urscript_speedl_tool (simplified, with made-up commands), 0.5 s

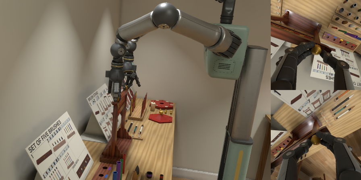R -18 387 1557, 0 100 -1, 65 0 76, 19, tips 0 -18 145, 23 9 146, 0 19 146, -23 88 141. L -68 390 1321, 0 100 0, 14 0 -99, 17, tips 0 18 145, 23 -12 146, 0 -16 147, -23 -89 139. Base. Camera 743, 2 25 97, 100 -9 0

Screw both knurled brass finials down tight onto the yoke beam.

right: speedl(in_tool([0.007, -0.012, 0.001, 0.00, -0.01, 2.16]), a=5)
right: rq_move(247)
right: set_thumb([0.000, 0.000, 0.000])
right: set_index([0.000, 0.000, 0.000])
right: set_middle([0.000, -0.003, -0.002])
right: set_ring([0.000, 0.000, 0.000])
left: speedl(in_tool([0.011, -0.014, 0.000, 0.00, 0.00, 2.13]), a=5)
left: rq_move(251)
left: set_thumb([0.000, 0.000, 0.000])
left: set_index([0.000, 0.000, 0.000])
left: set_middle([0.000, 0.000, 0.000])
left: set_ring([0.000, 0.018, 0.010])
set_base([0.000, 0.000, 0.000])
